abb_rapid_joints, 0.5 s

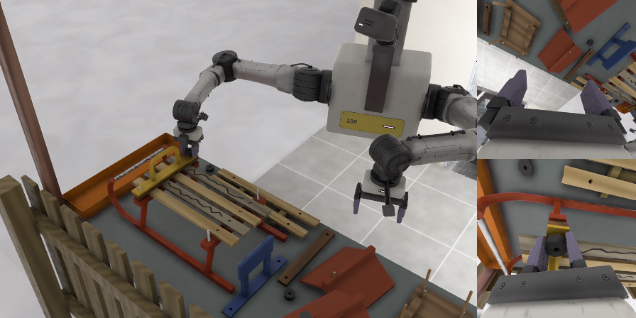R joints 106 116 -109 115 -98 88 2, 234 -616 205, 0 0 -100, 5 100 0, 32. L joints 110 16 -95 70 108 -97 55, 600 64 436, 0 0 -100, 0 -100 0, 94. Torso joints 343. Base. Camera 1547 32 1298, -74 -26 -62, -32 95 -2
T_ROB_R: MoveAbsJ [105.8,116.3,-109.4,114.5,-98.3,88.1,2.3], vmax, fine, tool0;
T_ROB_R: g_MoveTo 32.3;
T_ROB_L: MoveAbsJ [109.6,16.1,-95.2,70.5,107.7,-96.6,54.6], vmax, fine, tool0;
T_ROB_L: g_MoveTo 94.0;
Set_torso [342.8];
Set_base [0.0,0.0,0.0];

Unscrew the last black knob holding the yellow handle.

T_ROB_R: MoveAbsJ [102.4,115.8,-107.5,114.3,-97.4,86.5,-63.9], vmax, fine, tool0;
T_ROB_R: g_MoveTo 23.3;
T_ROB_L: MoveAbsJ [109.6,16.1,-95.2,70.5,107.7,-96.5,54.7], vmax, fine, tool0;
Set_torso [343.7];
Set_base [-0.1,-0.1,0.0];
